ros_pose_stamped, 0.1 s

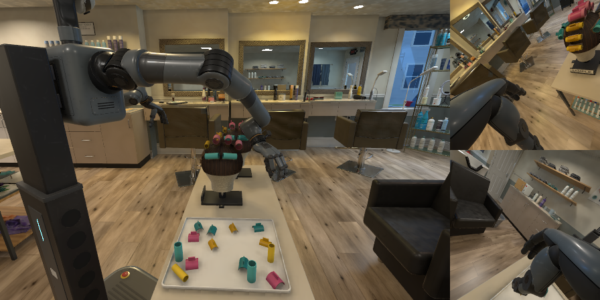R 390 -628 220, -7 -24 -97, -53 -82 24, 49, tips 17 14 123, 26 79 124, 6 79 124, -13 40 66. L 506 129 332, 0 0 -100, -100 0 0, 96, tips 17 13 122, 29 -106 123, 6 -107 125, -18 -107 121. Base. Camera -381 -857 568, 82 49 -30, 51 -86 -1
right_pose: {position: {x: 0.3903, y: -0.6280, z: 0.2197}, orientation: {x: 0.953, y: -0.275, z: 0.001, w: 0.125}}
right_gripper: {position: 0.0491}
right_thumb: {thumb_x: 0.0168, thumb_y: 0.0136, thumb_z: 0.1233}
right_index: {index_x: 0.0265, index_y: 0.0790, index_z: 0.1242}
right_middle: {middle_x: 0.0056, middle_y: 0.0793, middle_z: 0.1244}
right_ring: {ring_x: -0.0131, ring_y: 0.0404, ring_z: 0.0665}
left_pose: {position: {x: 0.5062, y: 0.1286, z: 0.3320}, orientation: {x: 0.707, y: -0.707, z: 0.000, w: 0.000}}
left_gripper: {position: 0.0960}
left_thumb: {thumb_x: 0.0169, thumb_y: 0.0126, thumb_z: 0.1220}
left_index: {index_x: 0.0291, index_y: -0.1060, index_z: 0.1235}
left_middle: {middle_x: 0.0056, middle_y: -0.1069, middle_z: 0.1246}
left_ring: {ring_x: -0.0180, ring_y: -0.1070, ring_z: 0.1210}
base: {forward: 0.0000, left: 0.0000, turn_left: 0.000}

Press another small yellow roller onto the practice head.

right_pose: {position: {x: 0.3632, y: -0.6444, z: 0.2020}, orientation: {x: 0.930, y: -0.325, z: 0.046, w: 0.165}}
right_gripper: {position: 0.0495}
right_thumb: {thumb_x: 0.0169, thumb_y: 0.0136, thumb_z: 0.1233}
right_index: {index_x: 0.0261, index_y: 0.0790, index_z: 0.1241}
right_middle: {middle_x: 0.0056, middle_y: 0.0793, middle_z: 0.1242}
right_ring: {ring_x: -0.0133, ring_y: 0.0403, ring_z: 0.0658}
left_pose: {position: {x: 0.5063, y: 0.1286, z: 0.3319}, orientation: {x: 0.707, y: -0.707, z: 0.000, w: 0.000}}
